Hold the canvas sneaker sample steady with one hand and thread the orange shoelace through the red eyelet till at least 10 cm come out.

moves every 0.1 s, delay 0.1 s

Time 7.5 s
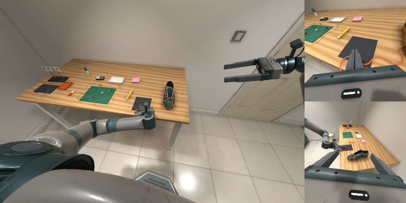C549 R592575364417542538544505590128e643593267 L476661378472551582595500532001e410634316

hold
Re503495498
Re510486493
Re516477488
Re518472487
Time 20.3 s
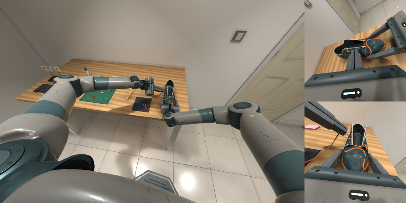C549 R535660395511534593599500488108e596592308 L524641402579555529503544410002e398582345

R501493506502500500500
R501490509502500500500
R501489510503500500500
R501490509
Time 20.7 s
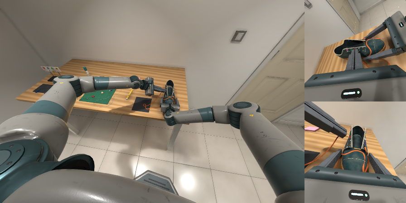C549 R535657398511532594599500488108e595591309 L524641402579555529503544410002e398582345

hold
R501495502
hold
R501498499
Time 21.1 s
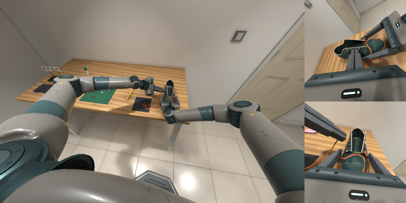C549 R535656400511531594599500488108e595591309 L524641402579555529503544410002e398582345

hold
hold
R501499499500500500484
hold
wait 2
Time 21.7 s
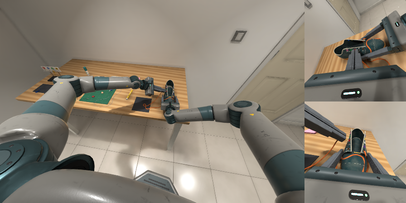C549 R535656400511531594599500488097e595591309 L524641402579555529503544410002e398582345

R500499499500500500492
hold
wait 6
L503499498
L504499498
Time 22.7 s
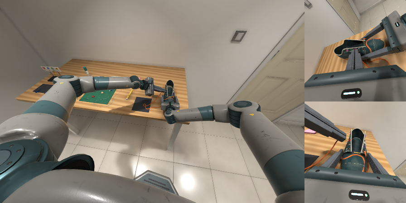C549 R535656400511531594599500488097e595591309 L524641402579555529503544410002e398582345

L505499498
L505499499
L506499499
L506499499
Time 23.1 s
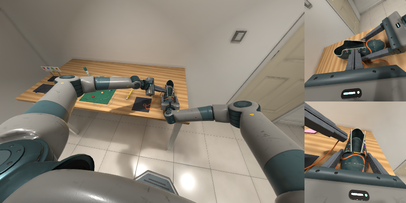C549 R535656400511531594599500488097e595591309 L525641402579554529503544410001e399582345

L506499499
L507500499
L508500498
L508499498
